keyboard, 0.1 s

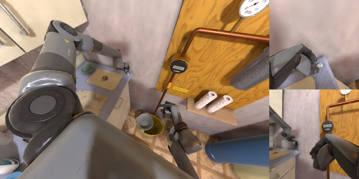R 161 507 241, -56 55 62, 30 -56 77, 0, tips 24 44 80, 23 47 124, 6 44 75, -13 40 67. L -74 596 641, 3 100 9, -23 9 -97, 19, tips 17 -29 124, 25 -65 125, 6 -65 125, -13 -40 67. Base. Head 30 54. Camera 646, 0 81 59, 100 0 0

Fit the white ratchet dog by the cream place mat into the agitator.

L> d2 f4 w3 e1 z3
